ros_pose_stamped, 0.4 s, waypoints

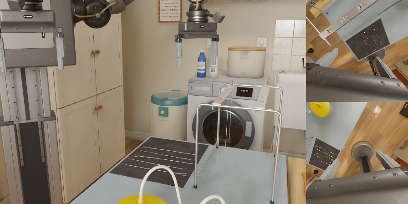R 456 34 1178, 0 0 -100, 0 -100 0, 110. L 374 511 1155, 0 0 -100, 0 -100 0, 110. Camera 1192 27 1263, -90 37 -24, 38 92 -1
right_pose: {position: {x: 0.4559, y: 0.0339, z: 1.1785}, orientation: {x: 1.000, y: 0.000, z: 0.000, w: 0.000}}
right_gripper: {position: 0.1100}
left_pose: {position: {x: 0.3741, y: 0.5108, z: 1.1547}, orientation: {x: 1.000, y: 0.000, z: 0.000, w: 0.000}}
left_gripper: {position: 0.1100}

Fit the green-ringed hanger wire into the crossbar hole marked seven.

left_pose: {position: {x: 0.3775, y: 0.5197, z: 1.1535}, orientation: {x: 0.999, y: -0.035, z: 0.020, w: 0.009}}
left_gripper: {position: 0.0659}
